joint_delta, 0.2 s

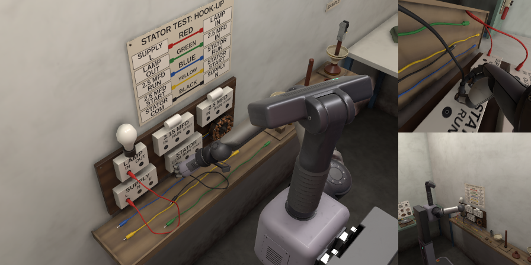R joints 108 42 40 108 2 17 -149, 557 -87 96, 76 -14 -63, 3 98 -18, 3, tips 15 27 91, 15 49 93, 5 37 62, -8 34 56. Torso joints 822. Base. Camera -167 515 1181, 52 -50 -70, -70 -71 -1

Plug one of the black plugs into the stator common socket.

R500500500500500500500498t500502498i501495496m500500499r500500499
